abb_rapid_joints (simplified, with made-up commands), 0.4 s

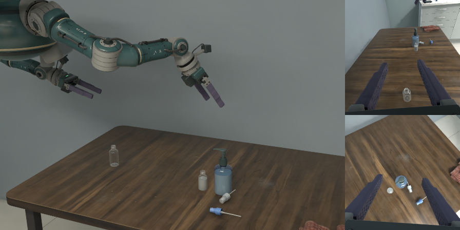R joints 19 66 -12 76 61 -58 -172, 419 -502 1095, 55 -15 -82, -26 -97 0, 80. L joints 11 49 -64 115 -165 5 17, 283 4 1047, 47 -81 -34, -87 -50 0, 60. Torso joints 752. Camera -661 -1535 1539, 62 72 -31, 75 -66 -2
T_ROB_R: MoveAbsJ [19.0,66.1,-12.1,76.2,61.3,-57.8,-171.6], v10, fine, tool0;
T_ROB_R: g_MoveTo 80.0;
T_ROB_L: MoveAbsJ [10.9,49.4,-63.5,114.9,-165.0,5.0,16.8], v10, fine, tool0;
T_ROB_L: g_MoveTo 60.0;
Set_torso [751.8];

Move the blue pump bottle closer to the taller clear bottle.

T_ROB_R: MoveAbsJ [19.0,66.3,-11.9,76.5,61.4,-58.2,-171.5], v150, fine, tool0;
T_ROB_L: MoveAbsJ [10.9,49.7,-63.3,115.7,-165.0,5.6,16.9], v150, fine, tool0;
Set_torso [710.2];
